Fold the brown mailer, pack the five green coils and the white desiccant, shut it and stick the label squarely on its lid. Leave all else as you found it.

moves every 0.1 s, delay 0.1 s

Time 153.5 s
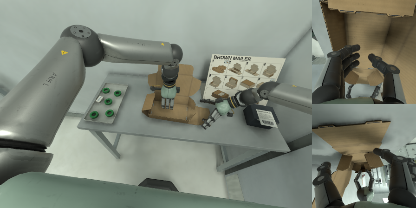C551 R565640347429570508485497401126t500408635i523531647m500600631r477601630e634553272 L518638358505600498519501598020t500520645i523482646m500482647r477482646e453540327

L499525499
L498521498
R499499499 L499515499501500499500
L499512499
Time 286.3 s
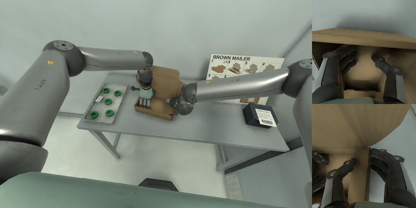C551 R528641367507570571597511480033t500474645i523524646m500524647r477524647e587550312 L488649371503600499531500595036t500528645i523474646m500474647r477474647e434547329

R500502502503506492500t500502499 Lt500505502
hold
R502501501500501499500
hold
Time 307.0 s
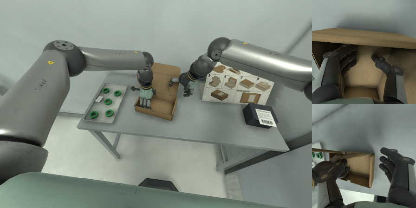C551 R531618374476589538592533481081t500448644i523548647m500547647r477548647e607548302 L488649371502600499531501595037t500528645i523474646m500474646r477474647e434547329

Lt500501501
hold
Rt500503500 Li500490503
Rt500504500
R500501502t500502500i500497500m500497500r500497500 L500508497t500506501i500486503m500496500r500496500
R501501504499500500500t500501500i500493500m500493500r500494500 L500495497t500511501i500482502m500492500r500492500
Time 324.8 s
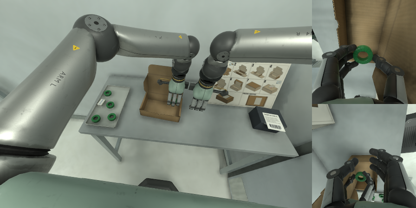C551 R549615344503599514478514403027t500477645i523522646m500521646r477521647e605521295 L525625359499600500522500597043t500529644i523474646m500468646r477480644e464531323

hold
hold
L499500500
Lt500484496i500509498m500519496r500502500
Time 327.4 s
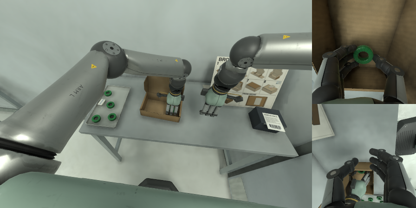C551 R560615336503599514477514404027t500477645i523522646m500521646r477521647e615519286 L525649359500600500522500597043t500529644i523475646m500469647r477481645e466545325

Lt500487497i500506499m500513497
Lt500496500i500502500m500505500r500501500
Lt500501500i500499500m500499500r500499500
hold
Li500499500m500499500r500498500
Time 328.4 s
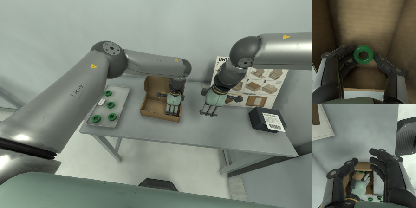C551 R560615336503599514477514404027t500477645i523522646m500521646r477521647e615519286 L525649359499600500522500597054t500535645i523469646m500463647r477474645e467545325

Lt500504500m500494500r500490501
Lt500502500i500498500
L499496500m500501500r500496500
L499476499m500503500r500496500
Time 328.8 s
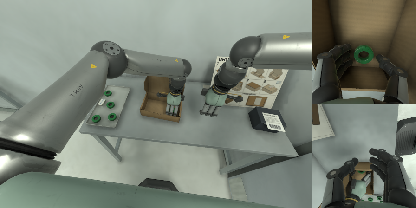C551 R560615336503599514477514404027t500477645i523522646m500521646r477521647e615519286 L525649359499600500522500597067t500540645i523461647m500456647r477462647e466545325

L497456499m500504500r500498500
L485451497m500504500r500499500
L469459494r500501500e466470502
R498498499 L448476492e448477503
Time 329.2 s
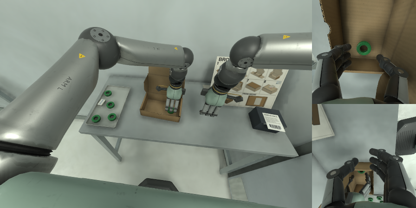C551 R560615336503599514477514404027t500477645i523522646m500521646r477521647e615519286 L521632358500600501522499597064t500541645i523461647m500460647r477460647e456532325

L431492490
L423499488
L424500488
L425501488499500500500
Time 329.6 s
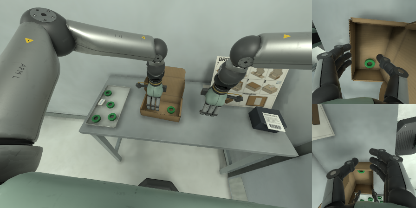C552 R561615336503599514477514404027t500477645i523522646m500521646r477521647e616518286 L488628354500600501522499597063t500541645i523461647m500461647r477461647e426528324

L424502487e437498480
L425505487
L425509488
L426514488
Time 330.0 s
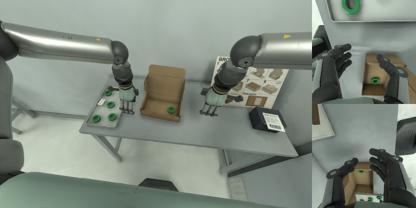C551 R561615336503599514477514404027t500477645i523522646m500521646r477521647e615519286 L459630349500600500522499597063t500541645i523461647m500461647r477461647e397529313

L431515489e455511469
L459510492
L487503497
hold
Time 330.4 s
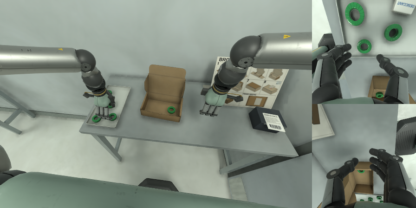C551 R561615336503599514477514404027t500477645i523522646m500521646r477521647e616519287 L436635346501600500522499597063t500541645i523461647m500461647r477461647e384533303

hold
hold
hold
hold
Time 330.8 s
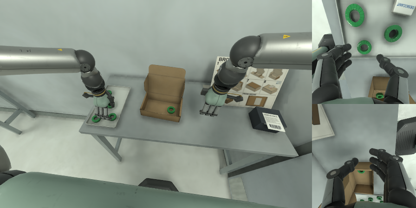C551 R561615336503599514477514404027t500477645i523522646m500521646r477521647e615519286 L436635346500600500522500597063t500541645i523461647m500461647r477461647e384532303

L501498499
hold
hold
hold
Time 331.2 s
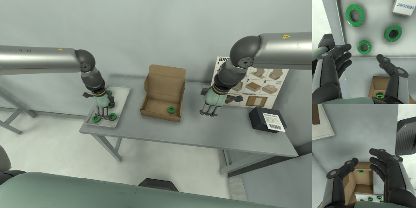C551 R561615336503599514477514404027t500477645i523522646m500521646r477521647e616519286 L436635346500600500522500597063t500541645i523461647m500461647r477461647e384532304

L501511499
L502522499
L502523499
L501519499
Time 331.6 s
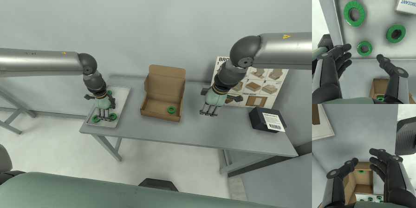C551 R561615336503599514477514404027t500477645i523522646m500521646r477521647e616519287 L437641346500600500522500597063t500541645i523461647m500461647r477461647e385536306

L500516499e500516503
L500515498e500516503
L499509498
hold
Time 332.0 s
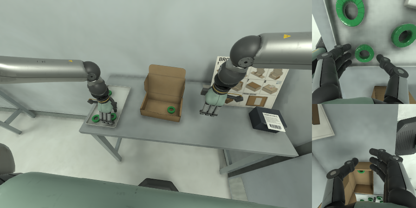C551 R561615336503599514477514404027t500477645i523522646m500521646r477521647e616519286 L437648346500600500522500598063t500541645i523461647m500461647r477461647e385541307

L500500499
hold
Lt500498500i500502500m500502500r500502500
Lt500495500i500505500m500505500r500505500
Lt500491500i500509500m500509500r500509500
Lt500489500i500511500m500511500r500511500
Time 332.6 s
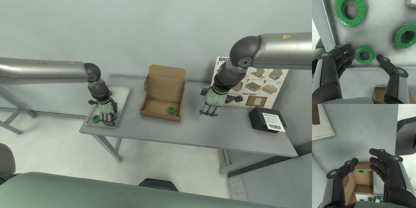C551 R561615336503599514477514404027t500477645i523522646m500521646r477521647e616519287 L437649346500600500522500598059t500539645i523463647m500463647r477463646e385541307

Lt500488500i500511500m500512500r500512500
Lt500496500i500502500m500502500r500501500
Lt500491498i500502499m500504499r500501500
Lt500485495i500504498m500508498r500503498
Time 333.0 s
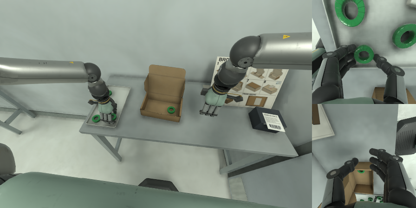C551 R561615336503599514477514404027t500477645i523522646m500521646r477521647e616519287 L437648346500600500522500598046t500532645i523472647m500468647r477472647e385541307

Lt500484495i500506498m500510498r500506498
Lt500481494i500510498m500515497r500510498
Lt500483495m500516497r500507499
Lt500483495m500517497
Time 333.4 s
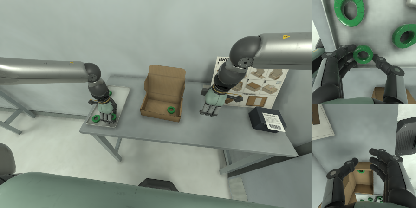C551 R561615336503599514477514404027t500477645i523522646m500521646r477521647e616519287 L437649346500600500522500598043t500529644i523473646m500468647r477478645e385541307

L500497499
L500487499
L503474500
L514468501
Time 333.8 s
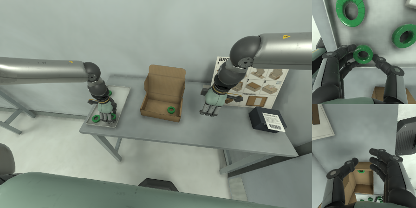C551 R561615336503599514477514404027t500477645i523522646m500521646r477521647e616519286 L437645346500600500522500598043t500528644i523473646m500468647r477481644e384539305

L527467502
R501500499 L543471505
L556476508e543485527
L562480509e550487528
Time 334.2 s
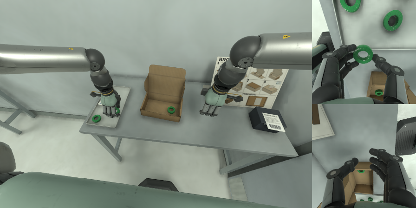C551 R561615336503599514477514404027t500477645i523522646m500521646r477521647e616519287 L451632348500600500522500597043t500528644i523473646m500468647r477481644e396532313

L563480510e554487525
L563483511e558481520
L562485512e560484516
L562490514e561496514
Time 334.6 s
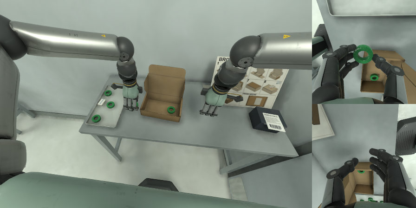C551 R561615336503599514477514404027t500477645i523522646m500521646r477521647e615519286 L478624353500600500522500597043t500528644i523473646m500468647r477481644e420525322

L562496516e563504512
L561504518e566509508
L556508517
L534506509
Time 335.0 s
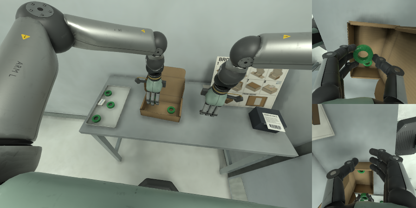C551 R560615336503599514477514404027t500477645i523522646m500521646r477521647e615519286 L505624360499600499522501597043t500528644i523473646m500468647r477481644e448528325

hold
L498499499
hold
L498502499
